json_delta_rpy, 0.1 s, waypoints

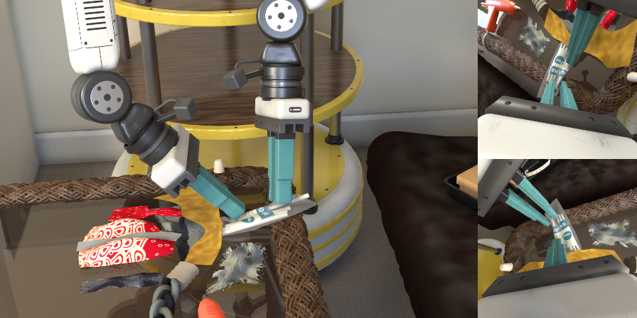R 628 -14 18, 2 67 -74, 100 -4 0, 0. L 623 56 34, 40 -6 -92, -89 -27 -37, 14. Camera 1622 -21 681, -86 2 -50, 4 100 -4

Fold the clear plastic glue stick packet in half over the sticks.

{"right": {"position": {"x": -4.1, "y": 9.5, "z": -1.9}, "rotation": {"roll": -0.4, "pitch": -0.4, "yaw": 0.2}}, "left": {"position": {"x": -15.8, "y": 5.3, "z": 34.3}, "rotation": {"roll": -1.1, "pitch": 3.4, "yaw": 0.0}, "grip": 0.11}}
